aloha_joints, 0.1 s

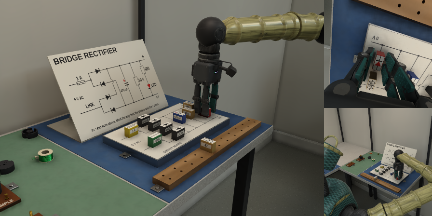R joints 104 39 84 104 101 90 -111, 728 -100 30, 0 0 -100, 8 100 0, 29. Torso joints 481. Camera 273 792 410, 53 -77 -36, -82 -58 2
[1.812, 0.674, 1.462, 1.810, 1.761, 1.565, -1.937, 0.26, 0.481]

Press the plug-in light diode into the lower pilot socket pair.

[1.813, 0.672, 1.463, 1.807, 1.762, 1.566, -1.938, 0.26, 0.481]
